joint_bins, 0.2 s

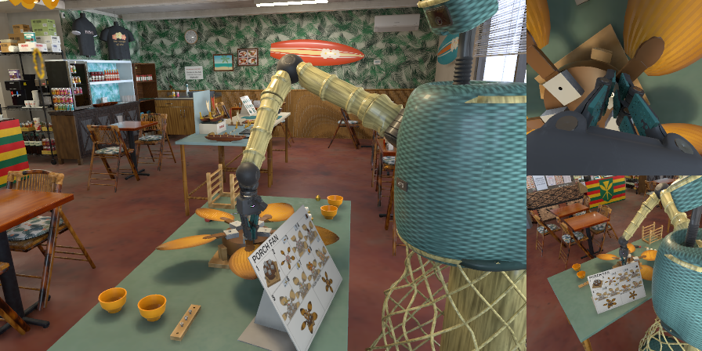R joints 127 42 20 119 -80 -41 -56, 617 -313 894, -1 0 -100, 93 37 -1, 9. Torso joints 723. Base. Camera 752 984 1491, -14 -95 -27, -99 15 -2

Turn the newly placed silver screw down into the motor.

130 121 123 125 136 135 207 0 128 128 128 128
